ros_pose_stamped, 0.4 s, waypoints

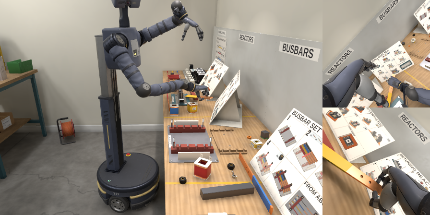R 622 53 924, 50 12 -86, 60 66 44, 14, tips 17 26 107, 17 65 109, 6 45 63, -10 43 56, -22 42 51. L 512 -3 1338, 0 0 -100, -100 0 0, 96, tips 15 12 123, 21 -106 124, 4 -106 125, -13 -107 122, -28 -104 102. Base. Camera 727 -1564 1464, -24 90 -36, 97 26 -1
right_pose: {position: {x: 0.6215, y: 0.0530, z: 0.9235}, orientation: {x: 0.378, y: 0.887, z: 0.158, w: 0.212}}
right_gripper: {position: 0.0139}
right_thumb: {thumb_x: 0.0169, thumb_y: 0.0258, thumb_z: 0.1070}
right_index: {index_x: 0.0173, index_y: 0.0647, index_z: 0.1091}
right_middle: {middle_x: 0.0061, middle_y: 0.0446, middle_z: 0.0628}
right_ring: {ring_x: -0.0101, ring_y: 0.0431, ring_z: 0.0557}
right_little: {little_x: -0.0218, little_y: 0.0416, little_z: 0.0509}
left_pose: {position: {x: 0.5124, y: -0.0026, z: 1.3379}, orientation: {x: 0.707, y: -0.707, z: 0.000, w: 0.001}}
left_gripper: {position: 0.0960}
left_thumb: {thumb_x: 0.0151, thumb_y: 0.0120, thumb_z: 0.1231}
left_index: {index_x: 0.0211, index_y: -0.1057, index_z: 0.1242}
left_middle: {middle_x: 0.0040, middle_y: -0.1062, middle_z: 0.1253}
left_ring: {ring_x: -0.0125, ring_y: -0.1069, ring_z: 0.1215}
left_little: {little_x: -0.0281, little_y: -0.1044, little_z: 0.1022}
base: {forward: 0.0000, left: 0.0000, turn_left: 0.000}

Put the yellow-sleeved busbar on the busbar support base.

right_pose: {position: {x: 0.6225, y: 0.0539, z: 0.9284}, orientation: {x: 0.364, y: 0.876, z: 0.212, w: 0.237}}
right_gripper: {position: 0.0000}
right_thumb: {thumb_x: 0.0175, thumb_y: 0.0327, thumb_z: 0.1039}
right_index: {index_x: 0.0200, index_y: 0.0513, index_z: 0.1027}
right_middle: {middle_x: 0.0061, middle_y: 0.0447, middle_z: 0.0628}
right_ring: {ring_x: -0.0102, ring_y: 0.0433, ring_z: 0.0554}
right_little: {little_x: -0.0214, little_y: 0.0416, little_z: 0.0509}
left_pose: {position: {x: 0.5120, y: -0.0024, z: 1.3379}, orientation: {x: 0.707, y: -0.707, z: 0.000, w: 0.000}}
base: {forward: 0.0001, left: 0.0000, turn_left: 0.000}
